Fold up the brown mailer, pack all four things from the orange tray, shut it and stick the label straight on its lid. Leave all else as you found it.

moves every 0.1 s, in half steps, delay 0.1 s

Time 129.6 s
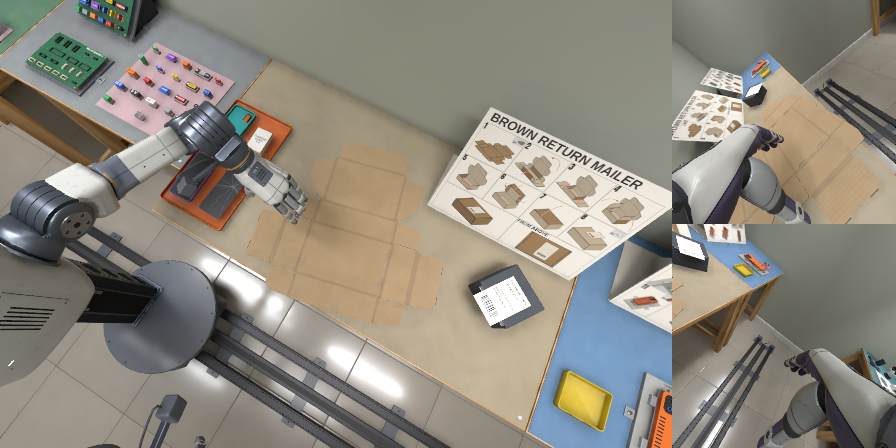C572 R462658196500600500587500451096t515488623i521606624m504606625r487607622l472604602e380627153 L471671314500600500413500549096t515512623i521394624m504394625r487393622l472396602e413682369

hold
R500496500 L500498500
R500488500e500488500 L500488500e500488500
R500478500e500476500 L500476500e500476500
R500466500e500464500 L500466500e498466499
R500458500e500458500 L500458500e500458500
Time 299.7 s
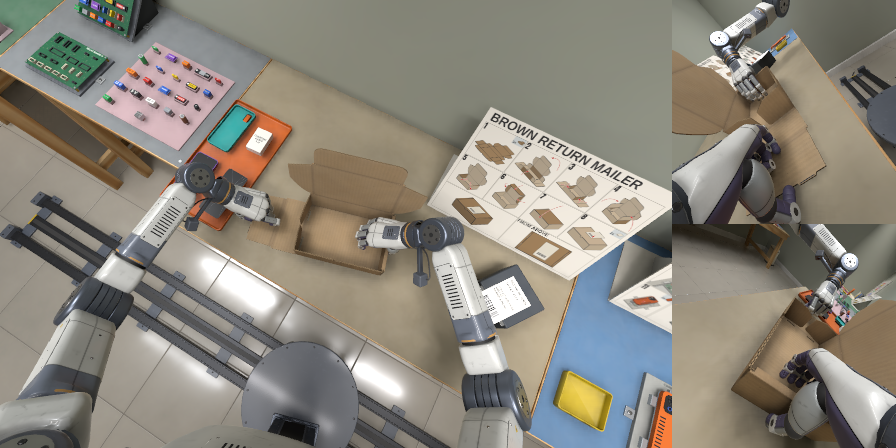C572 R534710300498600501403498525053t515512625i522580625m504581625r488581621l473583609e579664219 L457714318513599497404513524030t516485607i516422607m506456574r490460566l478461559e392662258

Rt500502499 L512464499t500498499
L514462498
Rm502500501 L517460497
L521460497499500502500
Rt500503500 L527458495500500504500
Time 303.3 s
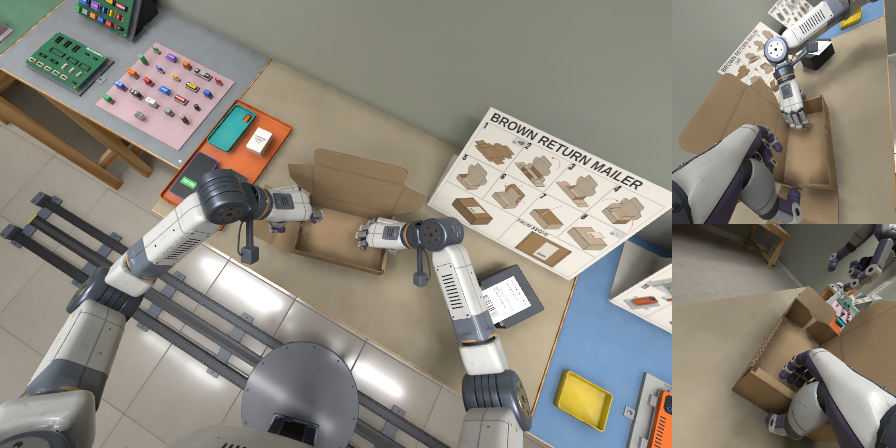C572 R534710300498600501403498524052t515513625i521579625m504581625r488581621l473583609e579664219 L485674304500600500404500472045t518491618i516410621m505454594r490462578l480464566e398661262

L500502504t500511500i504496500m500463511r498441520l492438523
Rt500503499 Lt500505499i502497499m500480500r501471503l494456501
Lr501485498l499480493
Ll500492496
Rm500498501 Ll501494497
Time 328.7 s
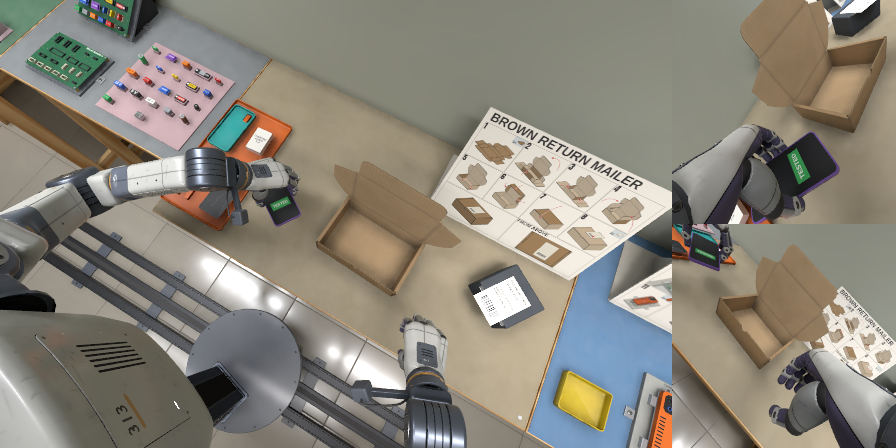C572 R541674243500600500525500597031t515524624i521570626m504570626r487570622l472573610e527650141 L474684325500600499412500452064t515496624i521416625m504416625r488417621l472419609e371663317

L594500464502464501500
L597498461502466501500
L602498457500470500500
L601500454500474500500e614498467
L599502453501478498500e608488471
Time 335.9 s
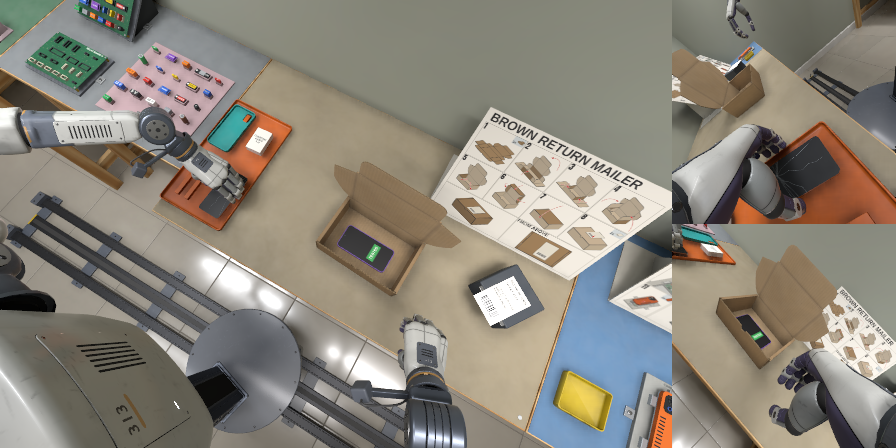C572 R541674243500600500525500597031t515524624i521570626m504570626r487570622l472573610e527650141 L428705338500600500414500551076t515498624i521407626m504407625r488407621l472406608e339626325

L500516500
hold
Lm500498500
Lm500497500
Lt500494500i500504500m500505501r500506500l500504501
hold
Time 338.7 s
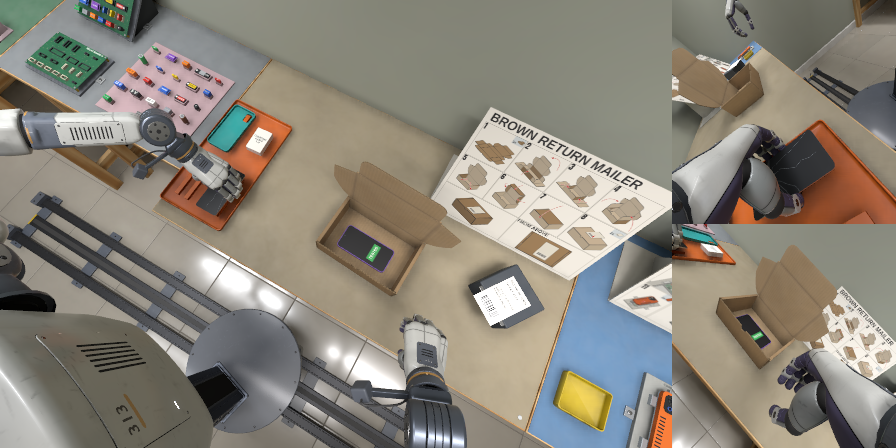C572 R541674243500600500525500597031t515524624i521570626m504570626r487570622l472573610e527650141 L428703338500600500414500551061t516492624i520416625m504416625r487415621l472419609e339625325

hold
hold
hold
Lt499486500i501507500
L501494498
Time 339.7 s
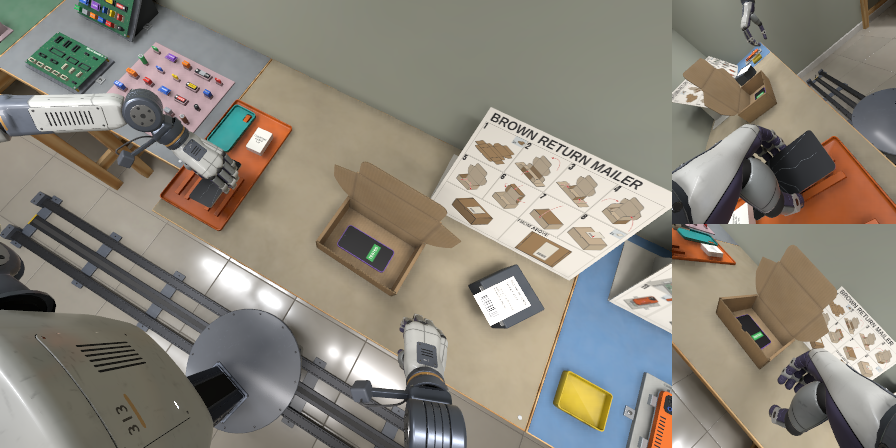C572 R541674243500600500525500597031t515524624i521570626m504570626r487570622l472573610e527650141 L431688337500600500411500546061t515492625i522416625m504416625r487415621l472419609e337617326

L564494483500462500500
L564498483500462500500
L563498480500462500500
L562498479500462500500
L563500480501462498500
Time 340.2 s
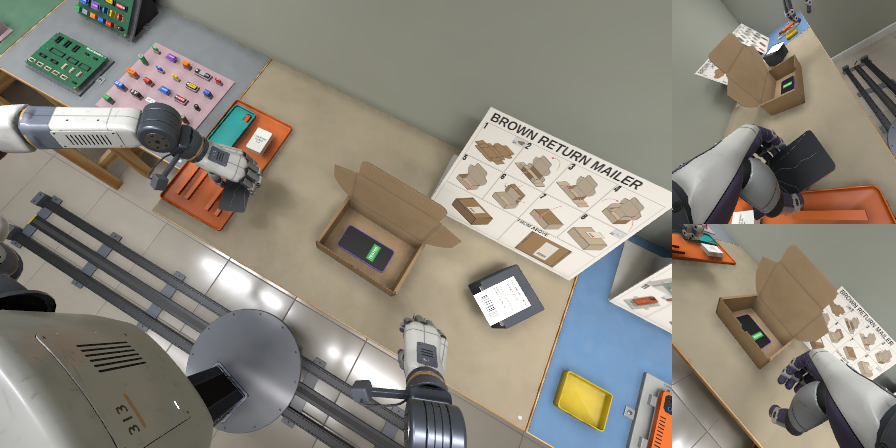C572 R541674243500600500525500597031t515524624i521570626m504570626r487570622l472573610e527650141 L448685332499600500401499513061t515492625i522416625m504416625r487415621l472419609e344627328

L565498481501462498500
L563498482500462500500
L563498482500462500500e567560500
L563498482501462498500
L563498480501462498500
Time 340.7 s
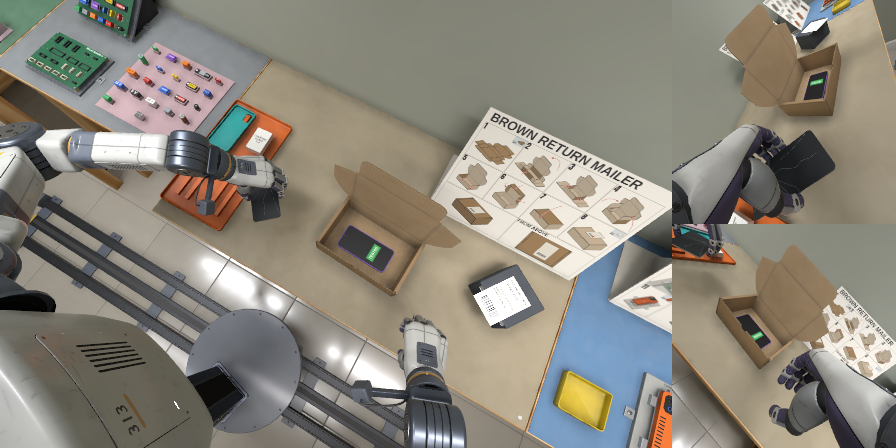C572 R541674243500600500525500597031t515524624i521570626m504570626r487570622l472573610e527650141 L464685327500600500402499479061t515492625i522416625m504416625r487415621l472419609e358643328

L565498481500462500500
L565498481500462500500
L567498477502462501500
L574500472502462501500
L582500469500464500500
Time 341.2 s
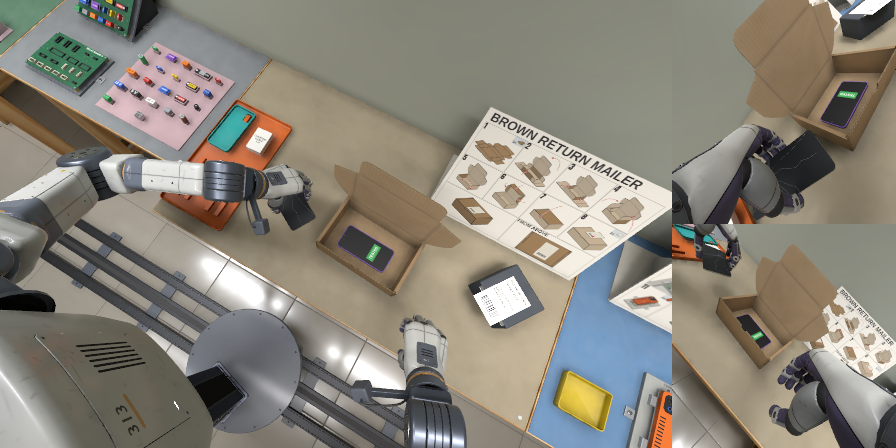C572 R541674243500600500525500597031t515524624i521570626m504570626r487570622l472573610e527650141 L481684321500600500416500446061t515492625i522416625m504416625r487415621l472419609e381658324

L592500463500468500500
L597500457503472499500e624514461
L599502453503474499500e621504457
L599502453500476500500e615498452
L595512456500480500500e602494448
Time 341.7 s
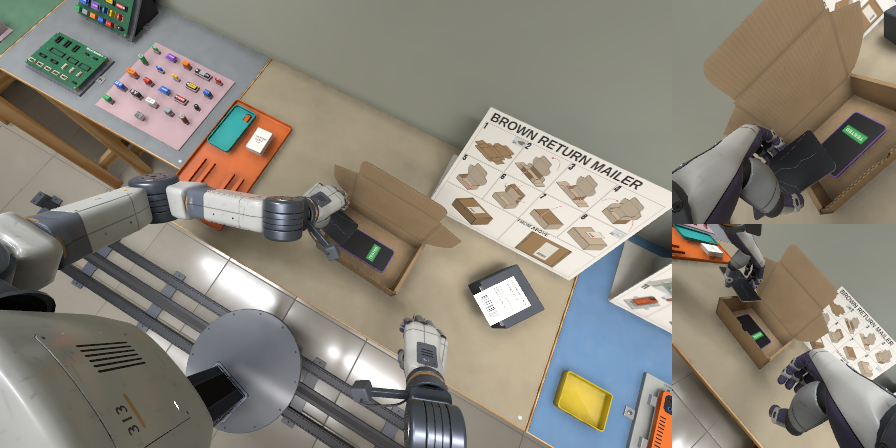C572 R541674243500600500525500597031t515524624i521570626m504570626r487570622l472573610e527650141 L505685311500600500435500424061t515492625i522416625m504416625r487415621l472419609e413664314

L589526459501484498500e586492447
L575550466501490498500e560498451
L554570476500496500500e536504460
L531578486e512510470
L513572495e498514481
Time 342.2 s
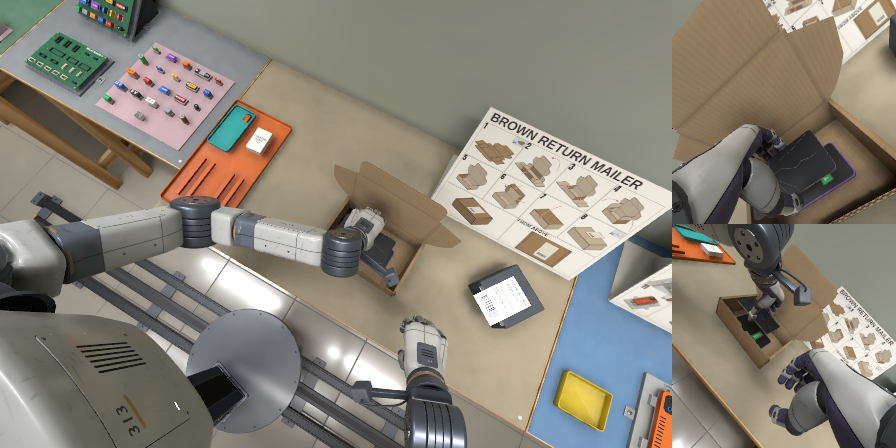C572 R541674243500600500525500597031t515524624i521570626m504570626r487570622l472573610e527650141 L527694301499600500445500416061t515492625i522416625m504416625r487415621l472419609e434663301

L502558501e490514488
L500544500e490510493
L500524500
hold
hold
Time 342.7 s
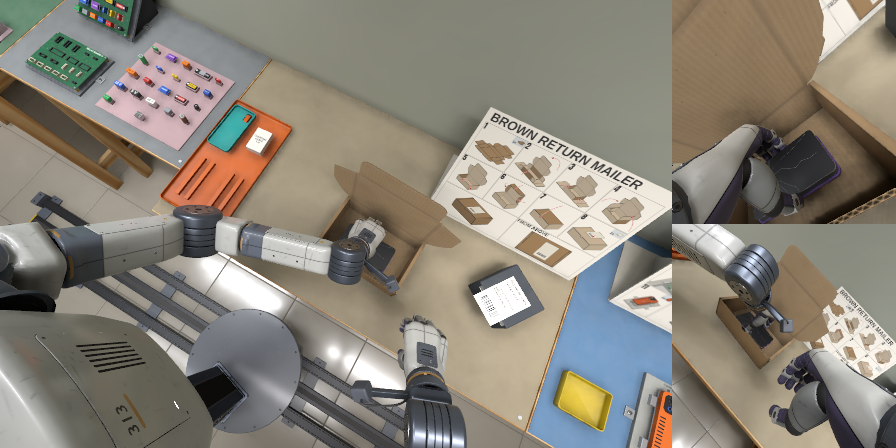C572 R541674243500600500525500597031t515524624i521570626m504570626r487570622l472573610e527650141 L529708300500600500445500417061t515492625i522416625m504416625r487415621l472419609e433666298

hold
Lt500486499i499507500m500503500r501503500
hold
L499500502
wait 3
Lt500493500i500504500m500502500r500501500
Lt500500501i500501500m500501500r500501500
Lt500502500i500498500m500498500r500498500l500498500
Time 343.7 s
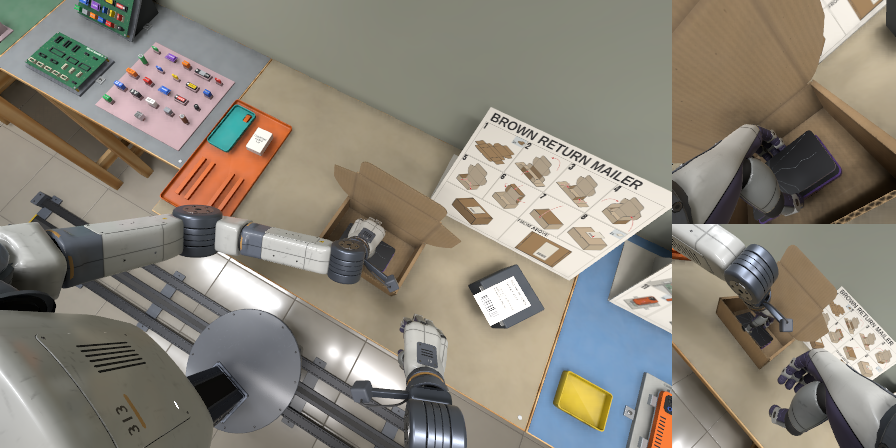C572 R541674243500600500525500597031t515524624i521570626m504570626r487570622l472573610e527650141 L529708300500600500445500417062t515493625i521416626m504416626r488415621l472419609e433666298

Lt500503500i500495500m500495500r500495500l500497500
Lt500509499i500488500m500488500r500489500l500490499
Li500489500m500489500r500490500l501489498
Li500494500l501492498
Lm500498500l500494497
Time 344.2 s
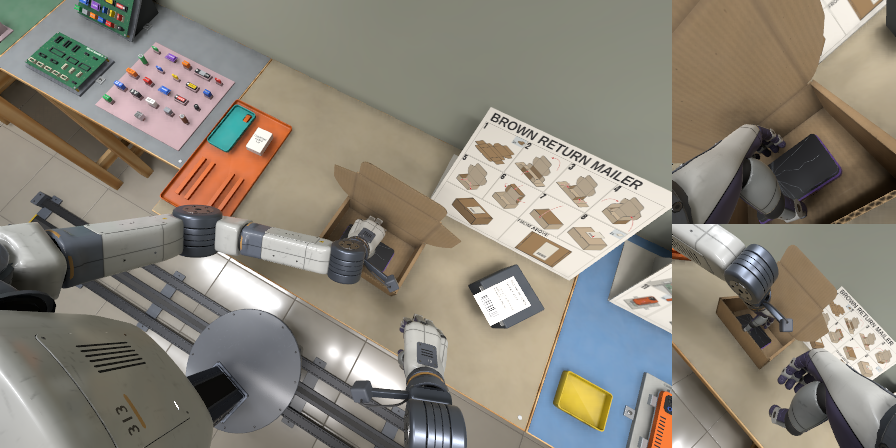C572 R541674243500600500525500597031t515524624i521570626m504570626r487570622l472573610e527650141 L529708300500600500445500417084t515502624i521404626m504404626r488404622l472407608e433666298

Lr500499500
L500502500
L500504500
L500506500
hold
L500502500
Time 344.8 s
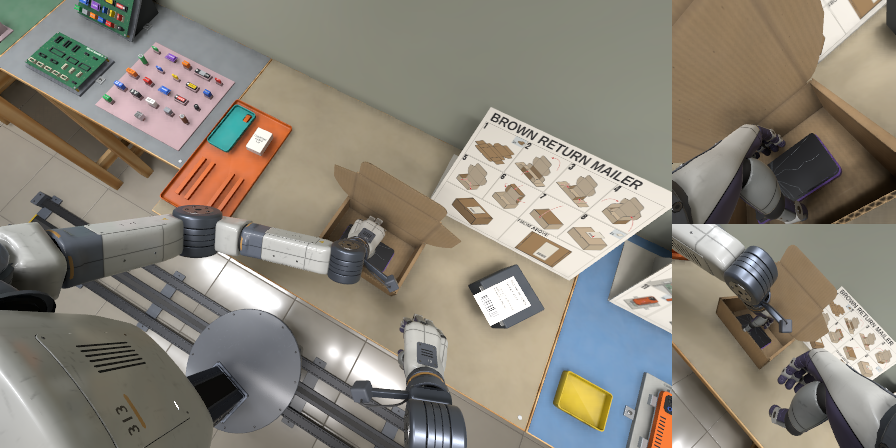C572 R541674243500600500525500597031t515524624i521570626m504570626r487570622l472573610e527650141 L529709300500600500445500417085t515503624i521403626m504403626r488403622l473406607e433666298

L500488500
L500466500
L498440499
L497420496
L479418505500504500500
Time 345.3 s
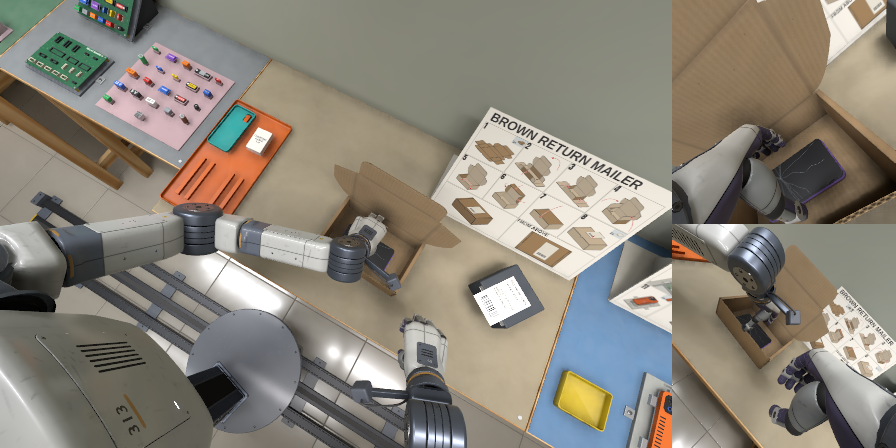C572 R541674243500600500525500597031t515524624i521570626m504570626r487570622l472573610e527650141 L528700300500600500445500417085t515503624i521403626m504403626r488403622l473406607e434665299

L450436520500510500500e463496544
L422458535500514500500e431504558
L407476543500516500500e411508559
L401488547499518502500e397506554
L403490548499518502500e396500549
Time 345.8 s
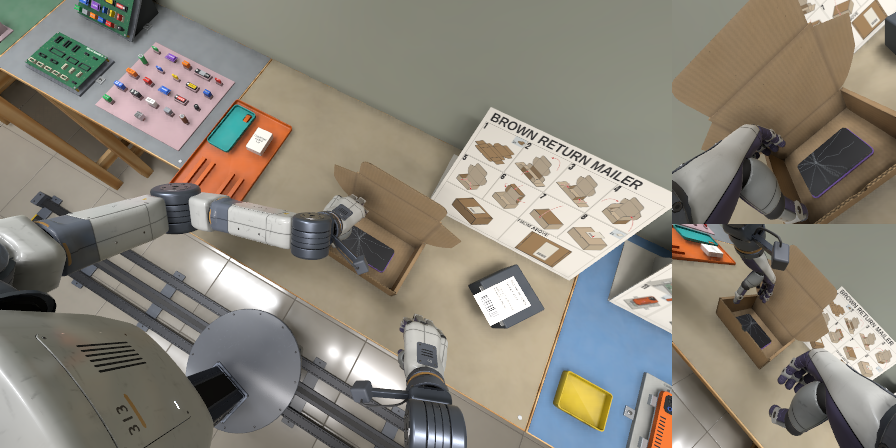C572 R541674243500600500525500597031t515524624i521570626m504570626r487570622l472573610e527650141 L512687308501600500436501423085t515503624i521403626m504403626r488403622l473406607e422664310

L404490551499520502500e389492548
L407494552499522502500e387484544
L413496559500526500500e381472542
L419502565500532500500
L425504570499536502500
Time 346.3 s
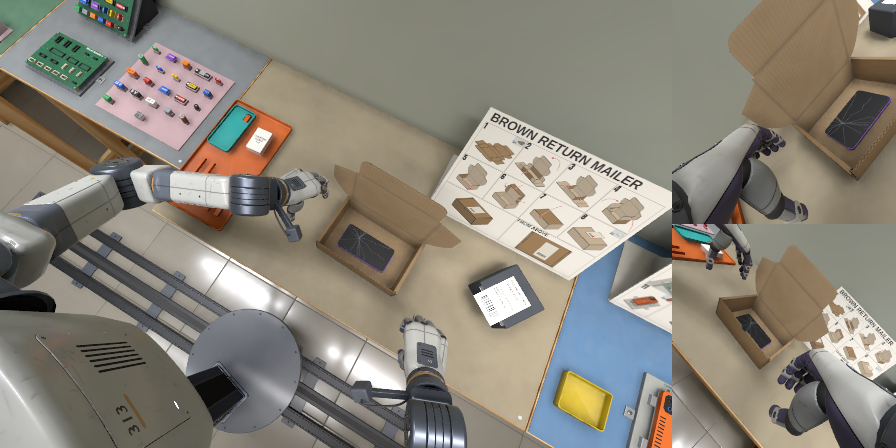C572 R541674243500600500525500597031t515524624i521570626m504570626r487570622l472573610e527650141 L487685322500600501421501438085t515503624i521403626m504403626r488403622l473406607e392661322

L433506572497536501500
L439508575498536499500
L440510573500536500500
L440510573500536500500
L437510574500538500500
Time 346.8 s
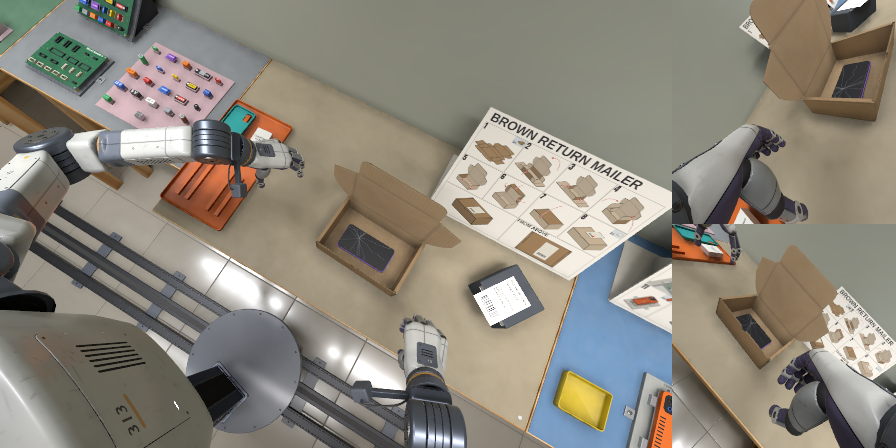C572 R541674243500600500525500597031t515524624i521570626m504570626r487570622l472573610e527650141 L470687341500600500405500468085t515503624i521403626m504403626r488403622l473406607e366647329

L438508572500536500500
L438508572500536500500
L440508573500538500500
L440508571500538500500
L440508571500538500500
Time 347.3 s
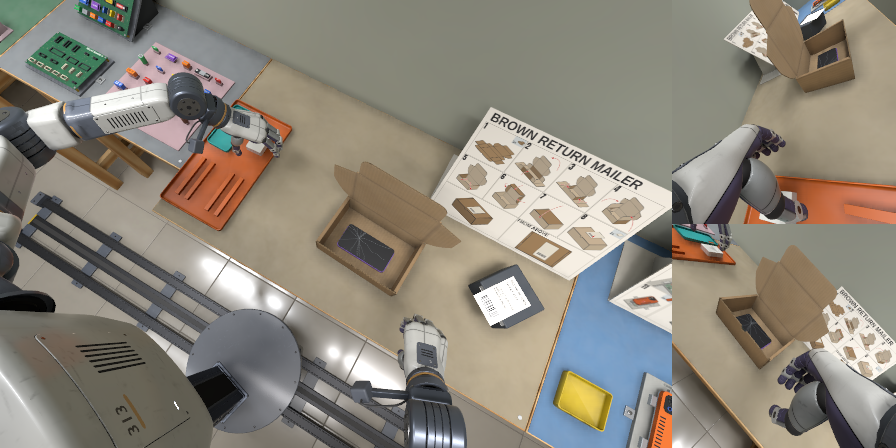C572 R541674243500600500525500597031t515524624i521570626m504570626r487570622l472573610e527650141 L454689361500600500400500501085t515503624i521403626m504403626r488403622l473406607e355635331

L438510572500538500500
L438510572500538500500
L438508572499540502500
L440508573499540502500
L441508574502538501500
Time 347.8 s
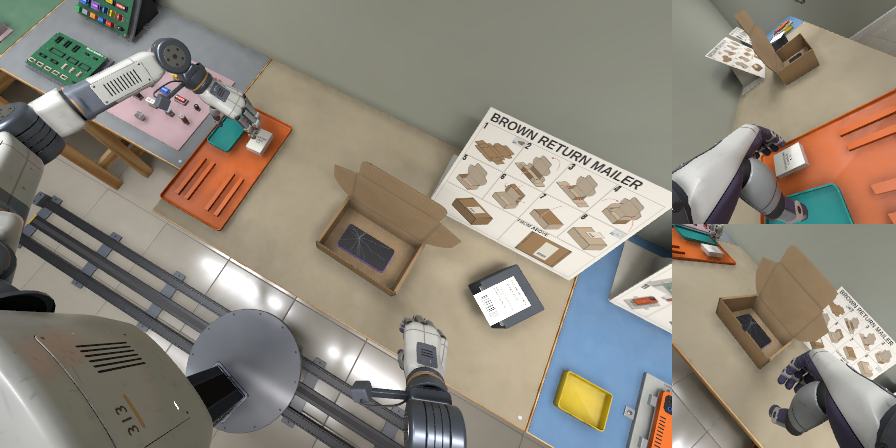C572 R541674243500600500525500597031t515524624i521570626m504570626r487570622l472573610e527650141 L437691380500600499406500535085t515503624i521403626m504403626r488403622l473406607e359635333

L452508557502530501500
L476504526
hold
hold
hold
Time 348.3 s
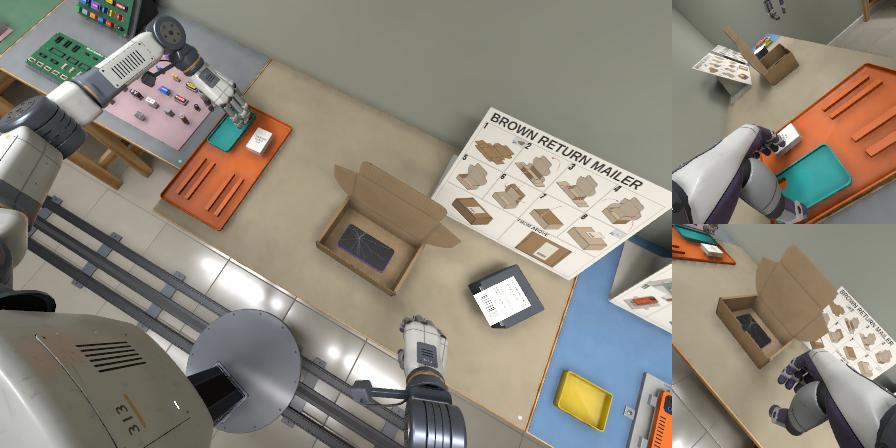C572 R541674243500600500525500597031t515524624i521570626m504570626r487570622l472573610e527650141 L430693389500600500413500550085t515503624i521403626m504403626r488403622l473406607e368635337

L499528502
L499554502
L500564500
L500556500
L500544500
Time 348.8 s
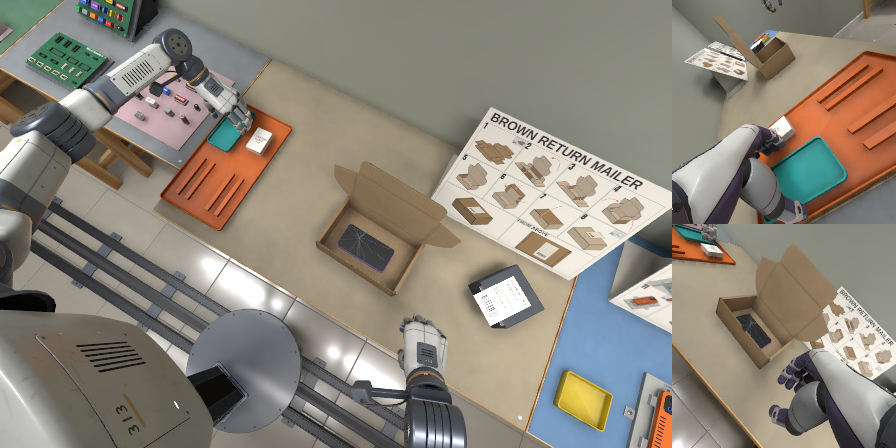C572 R541674243500600500525500597031t515524624i521570626m504570626r487570622l472573610e527650141 L430703389500600500413500550085t515503624i521403626m504403626r488403622l473406607e371638336

L500530500
L500516500
hold
hold
hold
L500502500t500493501i500503500m500504500r500505500l500506502
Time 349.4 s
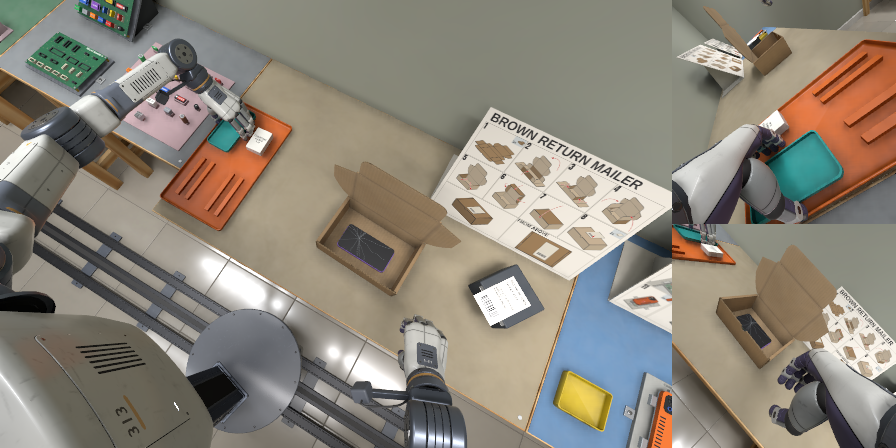C572 R541674243500600500525500597031t515524624i521570626m504570626r487570622l472573610e527650141 L430708389500600500413500550086t515504624i521403626m504403626r488403622l473406607e374641336

hold
L500500500i500503500m500504500r500505500l499506501
Lt500494500i500503500m500504500r500505500l499501499
L500502500i500503500m500505500r500505500l499499499
Lt500495500i500503500m500505500r500505500l499497498
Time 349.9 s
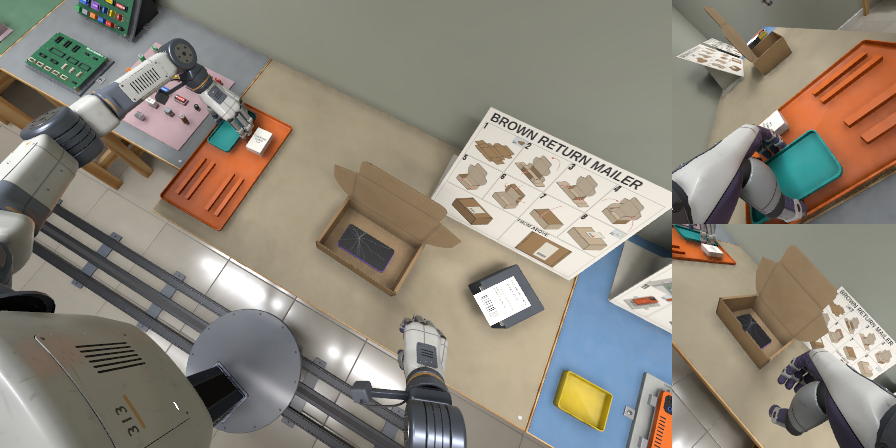C572 R541674243500600500525500597031t515524624i521570626m504570626r487570622l472573610e527650141 L430708389499600501413499550078t515500624i521408626m504408626r488409622l473417611e374641336

Lt500501500i500503500m500501500r499500500l499497498
L500498500m500499499r500499500l499496498
L500486500i500503500m500499500r500499500l499492498
L500470500t500495501i500499500m500501500r500501500
L500450500t500489501i500501500m500503500e477476506
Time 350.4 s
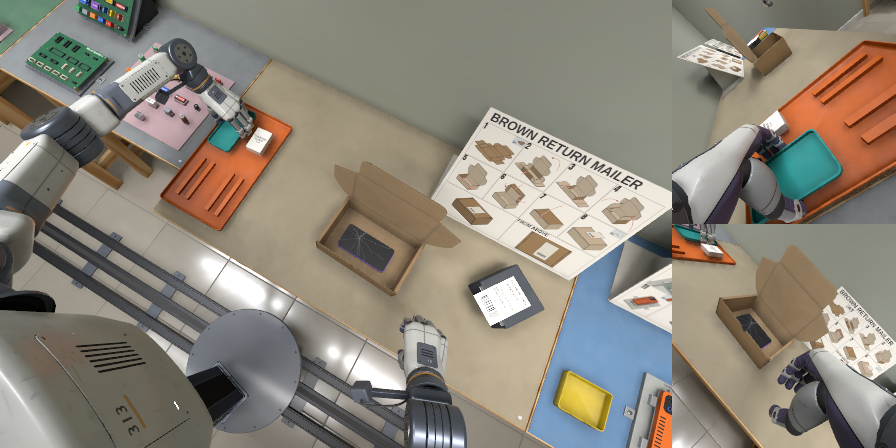C572 R541674243500600500525500597031t515524624i521570626m504570626r487570622l472573610e527650141 L430707389500600500413500550075t515500624i521411626m504410625r487411621l473416611e374640336

L500442500t500485500i500505500m500504499r500502500
L498460499i500507500m500505500
Li500508500r500502500
L502498501
Lr500502500
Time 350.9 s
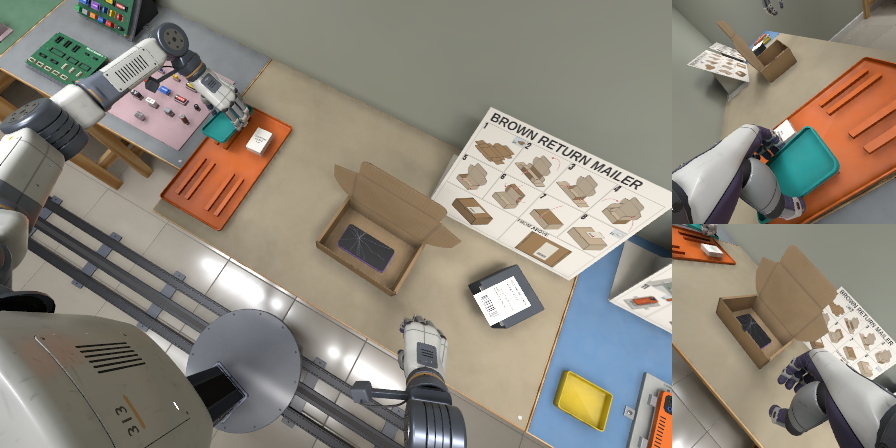C572 R541674243500600500525500597031t515524624i521570626m504570626r487570622l472573610e527650141 L430697389500600500413500550072t515497624i521410625m504410625r487411621l472410609e369636337

L500494500t500487500r500502500
L502462496
L510432489500496500500
L529436468500482500500
L548462443500470500500
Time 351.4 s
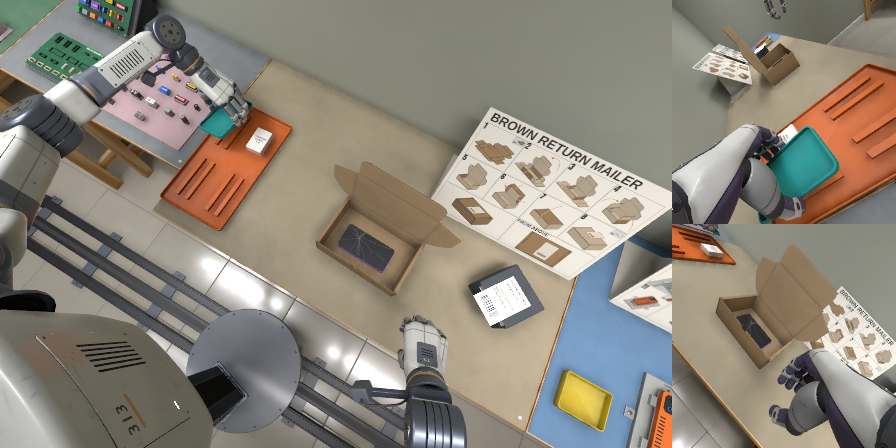C572 R541674243500600500525500597031t515524624i521570626m504570626r487570622l472573610e527650141 L431690389500600500413500549072t515497624i521411625m504411626r487412621l472410609e367634337

L558484428500464500500
L561494425498462499500
L564500425498462499500
L563500426499462497500e481494493
L563500426501462498500
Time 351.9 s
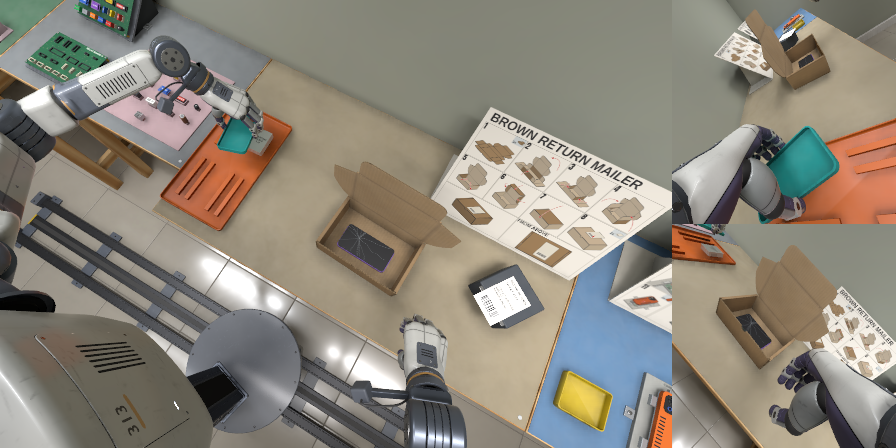C572 R541674243500600500525500597031t515524624i521570626m504570626r487570622l472573610e527650141 L445684371499600500402499520072t515497624i521411625m504411626r487412621l472410609e356633333

L560500427500462500500
L561500425498462499500
L563500426498462499500
L562500428500462500500
L564500429500462500500
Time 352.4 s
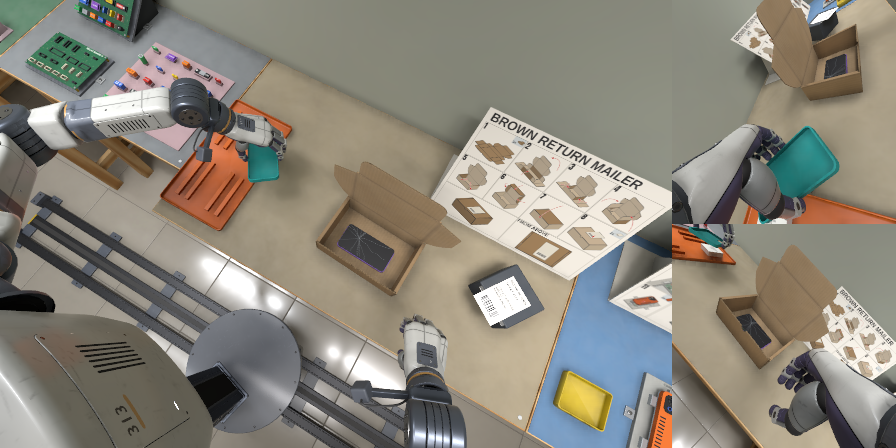C572 R541674243500600500525500597031t515524624i521570626m504570626r487570622l472573610e527650141 L461684351500600500401500485072t515497624i521411625m504411626r487412621l472410609e357636332

L565500427501462498500
L562500428501462498500
L563498426500460500500
L565500427500462500500
L571500428500462500500
